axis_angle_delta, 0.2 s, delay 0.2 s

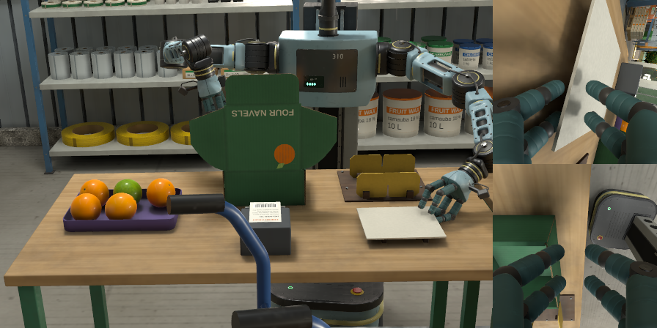R 404 -299 180, -4 26 -96, -99 -15 0, 19, tips 19 -18 131, 19 18 131, -19 18 131, -19 -17 131. L 671 296 29, 52 -68 -51, 32 -40 86, 20, tips 19 18 131, 19 -18 131, -19 -18 131, -19 18 131. Base. Camera 2299 110 792, -92 -16 -36, -16 99 -3

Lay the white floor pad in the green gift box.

right position: 0.0 0.0 0.0; gripper: 1.9; thumb: 0.0 0.0 0.1; index: 0.0 0.0 0.0; middle: 0.0 0.0 0.0; ring: 0.0 0.0 0.0
left position: 0.1 -0.2 0.0; rotation: 0.18 -0.34 0.92 0.1; gripper: 1.7; thumb: 0.0 -0.2 0.0; index: 0.0 0.2 0.0; middle: 0.0 0.2 0.0; ring: 0.0 -0.2 0.0
base: 0.0 0.0 0.0
